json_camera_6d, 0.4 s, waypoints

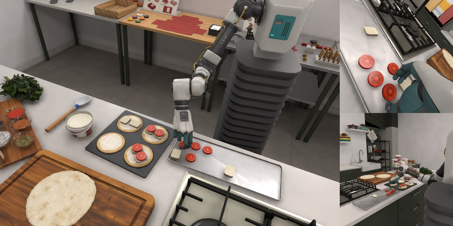R 63 114 992, -6 76 64, 13 64 -75, 51, tips 15 14 124, 24 80 125, 6 79 125, -9 40 66, -22 39 60. Base. Camera 758, 6 -76 -64
{"arm": {"position": [0.063, 0.114, 0.992], "rotation": [0.990, -0.034, 0.138, 0.128, 0.644, -0.754], "gripper": 0.051, "thumb": [0.015, 0.014, 0.124], "index": [0.024, 0.080, 0.125], "middle": [0.006, 0.079, 0.125], "ring": [-0.009, 0.040, 0.066], "little": [-0.022, 0.039, 0.060]}, "base": [0.000, 0.000, 0.000]}

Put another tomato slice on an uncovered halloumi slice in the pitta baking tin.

{"arm": {"position": [0.062, 0.119, 0.995], "rotation": [0.990, -0.037, 0.136, 0.128, 0.644, -0.755], "gripper": 0.051, "thumb": [0.015, 0.013, 0.124], "index": [0.024, 0.079, 0.125], "middle": [0.006, 0.079, 0.125], "ring": [-0.009, 0.040, 0.066], "little": [-0.021, 0.039, 0.060]}, "base": [0.000, 0.000, 0.000]}
